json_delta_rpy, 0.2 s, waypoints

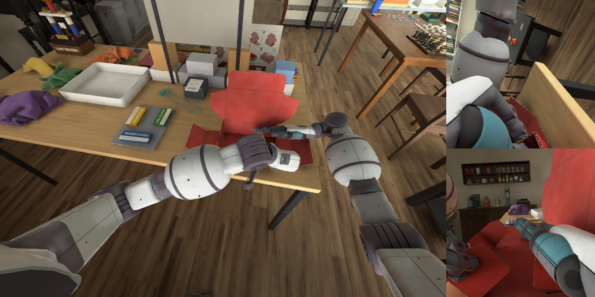R 684 -126 17, -52 46 -72, 31 89 34, 37, tips 75 127 92, 37 178 119, 7 190 125. L 600 -119 69, 62 3 -78, -4 100 1, 0, tips 22 -50 153, 29 -67 155, 6 -68 154. Base. Camera 190 15 630, 60 12 -79, 20 -98 0

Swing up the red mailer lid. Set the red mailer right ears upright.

{"right": {"position": {"x": -15.4, "y": -0.2, "z": -12.0}, "rotation": {"roll": 1.8, "pitch": -1.7, "yaw": 3.0}, "grip": 0.29, "thumb": {"thumb_x": -2.0, "thumb_y": 1.0, "thumb_z": 0.0}, "index": {"index_x": 0.0, "index_y": 0.1, "index_z": -0.2}, "middle": {"middle_x": -2.0, "middle_y": -1.7, "middle_z": 2.4}}, "left": {"position": {"x": 3.2, "y": 0.5, "z": -2.2}, "rotation": {"roll": 0.1, "pitch": 0.0, "yaw": 0.2}, "thumb": {"thumb_x": 1.2, "thumb_y": -24.1, "thumb_z": -10.0}, "index": {"index_x": -0.1, "index_y": 17.4, "index_z": -7.4}, "middle": {"middle_x": -0.2, "middle_y": 6.9, "middle_z": -3.7}}, "base": {"forward": 0.1, "left": 0.0, "turn_left": 0.0}}
